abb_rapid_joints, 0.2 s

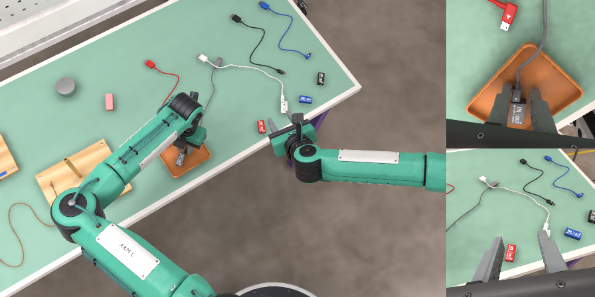R joints 96 -3 -111 92 -147 58 84, 630 217 1006, 73 38 -56, 55 -82 16, 44. L joints 63 67 -76 94 82 -87 16, 535 465 870, -14 1 -99, -19 -98 2, 24. Torso joints 666. Camera 87 295 2162, 34 4 -94, 22 -97 4
T_ROB_R: MoveAbsJ [95.6,-2.8,-110.9,91.6,-147.0,57.7,83.8], vmax, fine, tool0;
T_ROB_R: g_MoveTo 44.0;
T_ROB_L: MoveAbsJ [62.8,66.9,-76.1,94.5,81.8,-86.7,15.6], vmax, fine, tool0;
T_ROB_L: g_MoveTo 23.8;
Set_torso [666.1];

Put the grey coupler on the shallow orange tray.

T_ROB_L: MoveAbsJ [62.8,67.0,-76.0,94.5,81.8,-86.7,15.6], vmax, fine, tool0;
